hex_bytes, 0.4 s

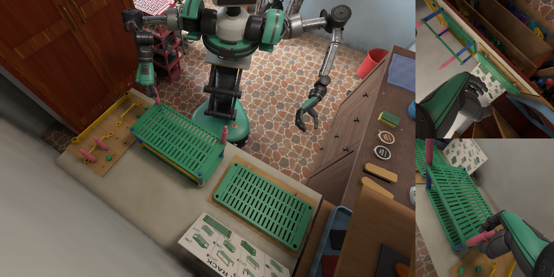R -239 725 613, 1 100 -1, -5 -1 -100, 19, tips 15 27 124, 25 61 126, 6 61 125, -10 43 56, -22 42 51. L 477 807 475, 15 19 -97, 94 -33 8, 34, tips 15 -23 125, 21 -71 125, 4 -71 125, -12 -72 122, -27 -74 109. Base. Camera 1820, 1 89 46, 100 -1 0

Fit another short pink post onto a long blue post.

800800800800800800AC28037CA8037F386380080085F8008017EE84C7FD7F6836800800800800800800A6E800800800800800800800800800800800800800800800800800800
